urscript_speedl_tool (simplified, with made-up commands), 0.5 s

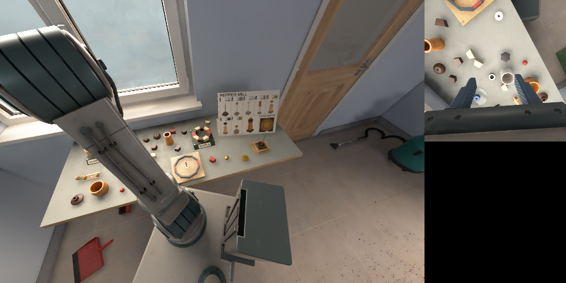R -413 497 393, 2 100 -1, -23 0 -97, 65. Base. Head -78 52. Camera 791, 0 78 62, 100 0 0

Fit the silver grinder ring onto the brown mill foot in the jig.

speedl(in_tool([-0.029, -0.169, 0.167, -0.07, 0.36, 0.63]), a=5)
rq_move(133)
set_base([0.000, 0.000, 0.000])
set_head([0.00, 0.00])
